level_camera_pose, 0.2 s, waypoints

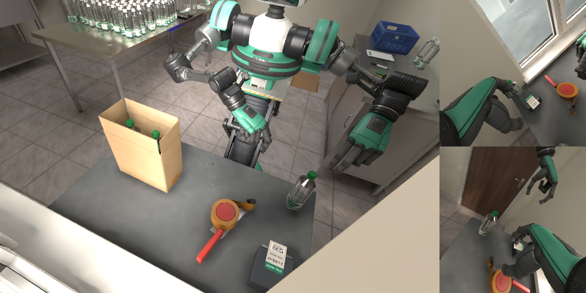R 149 468 488, 12 99 -4, 82 -12 -56, 54, tips 15 12 124, 24 81 125, 6 82 125, -10 40 66, -22 39 59. L 342 387 352, -15 99 -6, 60 14 79, 54, tips 15 -12 124, 24 -82 125, 6 -81 125, -10 -40 66, -22 -39 59. Base. Camera 792, 6 72 70, 100 -8 0
R537617372512599496582488444054t500500500i500500500m500500500r500500500l500500500 L586597338485599494560514579054t500500500i500500500m500500500r500500500l500500500 B500500500

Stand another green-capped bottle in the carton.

R554619369514599495584485448054 Ll500500499
